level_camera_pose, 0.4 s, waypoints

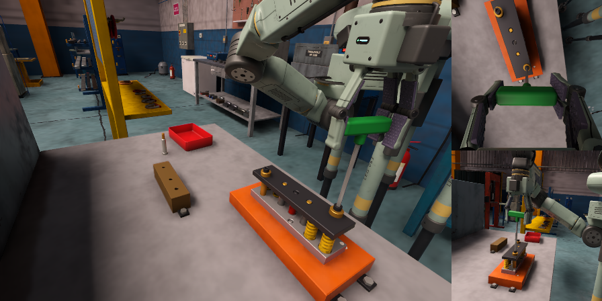R 197 116 289, 0 100 0, 97 0 24, 74. Base. Camera 364, 1 45 89, 100 -3 0
R549529322500600500597500524074 B500500500

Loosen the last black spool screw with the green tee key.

R549524323500600500599500516062
